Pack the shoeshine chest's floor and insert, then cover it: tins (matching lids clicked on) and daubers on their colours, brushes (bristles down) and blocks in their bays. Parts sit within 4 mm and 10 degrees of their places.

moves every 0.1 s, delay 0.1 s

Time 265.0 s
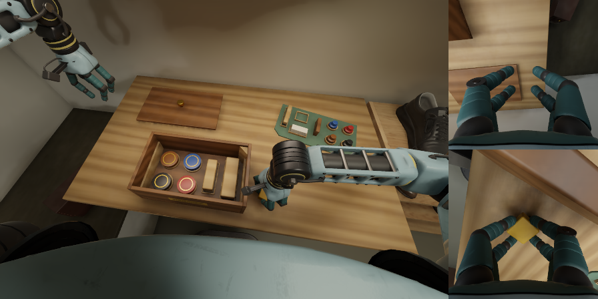C560 R532633287500600500468500595019t519482630i519517631m481518630r481482630e607573275 L405595357500600500403500525028t519522631i519478631m481479631r481522631e385539282

R502482501500502500500t500506498
R504477505500505500500
R509476515500509500500
R515477524500512500500
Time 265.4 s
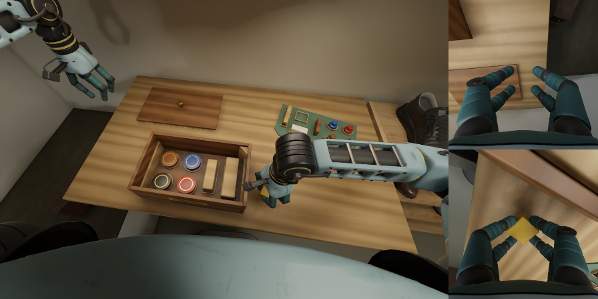C560 R533626289500600500473500596019t519482630i519517631m481518630r481482630e608570275 L405595357500600500403500525028t519522631i519478631m481479631r481522631e385539282

R522481535500517500500
R526484543500521500500
R530488550500527500500
R532491554501531500500
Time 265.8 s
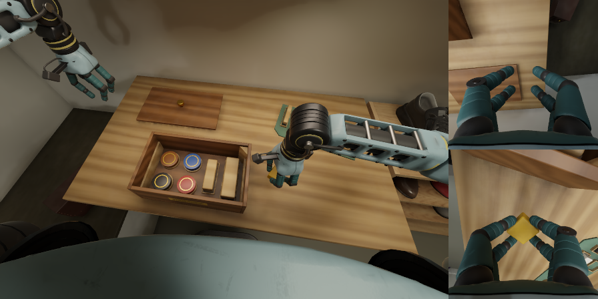C560 R541620303500600499496501600019t519482630i519517631m481518630r481482630e611566273 L405595357500600500403500525028t519522631i519478631m481479631r481522631e385539282

R533494557501534500500
R534496558501536500500
R534496558501537500500
R534496557501538499500
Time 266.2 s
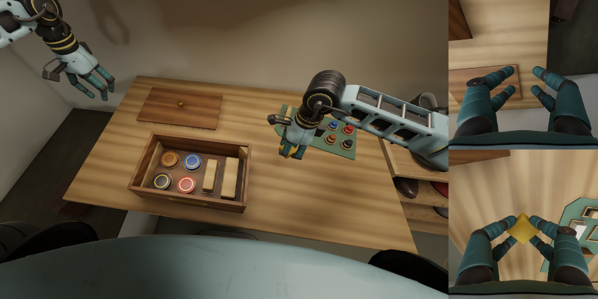C560 R553618323499600499538501593019t519482630i519517631m481518630r481482630e611564274 L405595357500600500403500525028t519522631i519478631m481479631r481522631e385539282

R534496557501537499500
R533496557501536499500
R533497557501534499500
R533498556502532499500
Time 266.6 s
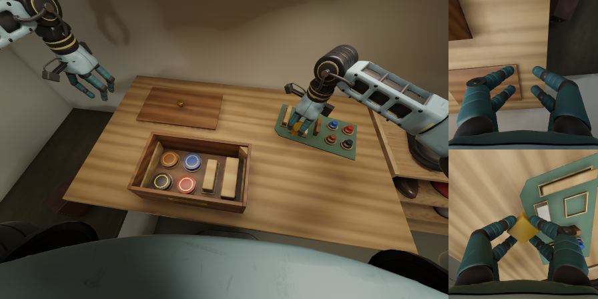C560 R563617341499600499570501572019t519482630i519517631m481518630r481482630e608564278 L405595357500600500403500525028t519522631i519478631m481479631r481522631e385539282

R531501551502527499500
R527503546502522499500
R522506537501516499500
R517510529501512499500
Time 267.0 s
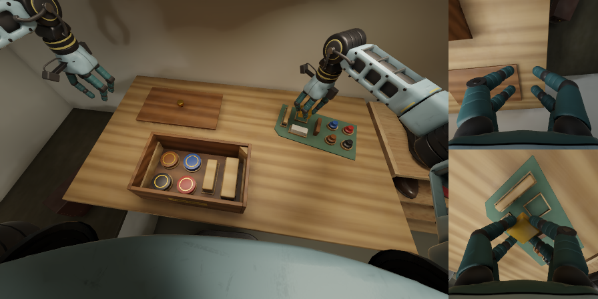C560 R574618360499600499590501544019t519482630i519517631m481518630r481482630e597563287 L405595356500600500403500525028t519522631i519478631m481479631r481522631e385539282

R511517517501507499500
R506522508501504499500
R502522502
R500517500
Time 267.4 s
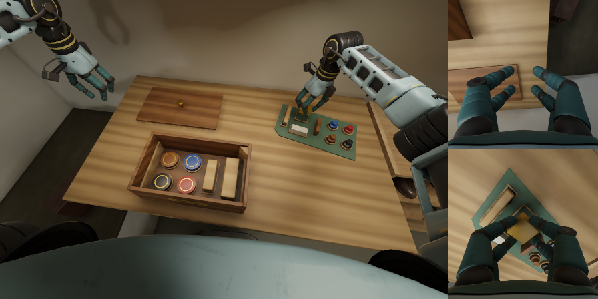C560 R577623365499600499593501538019t519482630i519517631m481518630r481482630e593563290 L405595356500600500403500525028t519522631i519478631m481479631r481522631e385539282

R500509499
R500504499501500500500
hold
hold
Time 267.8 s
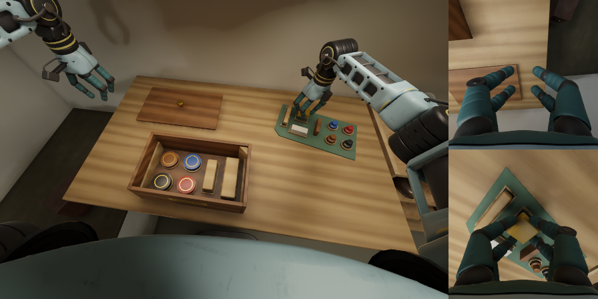C560 R577627365500600500593500537019t519482630i519517631m481518630r481482630e592565290 L405595356500600500403500525028t519522631i519478631m481479631r481522631e385539282

hold
R501503498500501500500
R501507498500501499500
R501510498
R501510498
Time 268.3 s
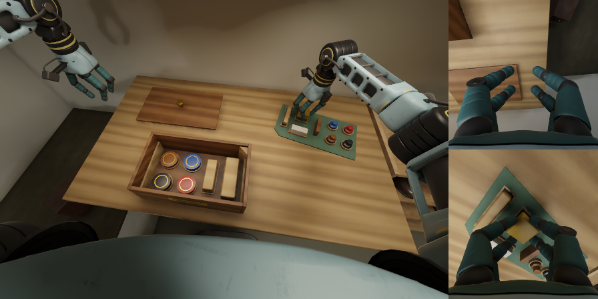C560 R577628365500600500593500537019t519482630i519517631m481518630r481482630e592566290 L405595356500600500403500525028t519522631i519478631m481479631r481522631e385539282

R501509499
R501508499
hold
hold
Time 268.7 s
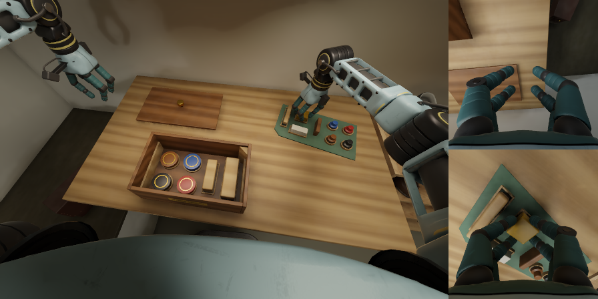C560 R577632365501600500593500537019t519482630i519517631m481518630r481482630e590567290 L405595356500600500403500525028t519522631i519478631m481479631r481522631e385539282

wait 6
Rt499505499i501489496m501490497r501512496
R500499498
Ri501489496m501490497r501512496
Ri501489496m501490497r501512496
Ri501489496m501490497r501512496
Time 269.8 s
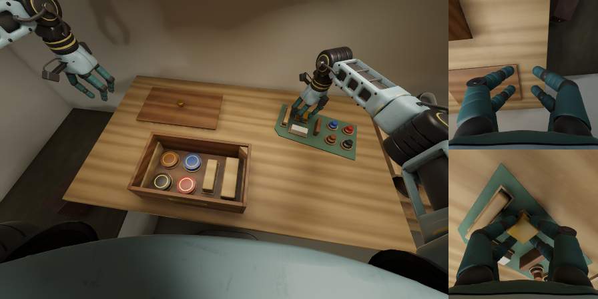C560 R577632365501600500593499537019t519482630i519517631m481518630r481482630e591567290 L405595356500600500403500525028t519522631i519478631m481479631r481522631e385539282

Ri501489496m501490496r501512496
Ri501489496m501489496r501512496
Rt500504499i501492497m501492498r501509497
Rt500502499i500497499m500497499r500503499
R501499498t500499500i500501500m500501500r500499500
Rt500497500i500503500m500503500r500497500
R500498498t500495500i500505500m500505500r500495500
